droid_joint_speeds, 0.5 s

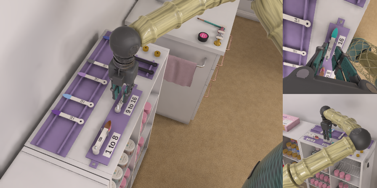R joints 110 25 77 105 107 82 -32, 670 45 67, 0 0 -100, -94 -33 0, 24. Torso joints 558. Camera 289 515 862, 33 -51 -79, -77 -63 9

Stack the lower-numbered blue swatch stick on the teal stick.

[-0.07, -0.13, 0.11, -0.24, -0.02, 0.11, -1.08, 0.78, 0.001]
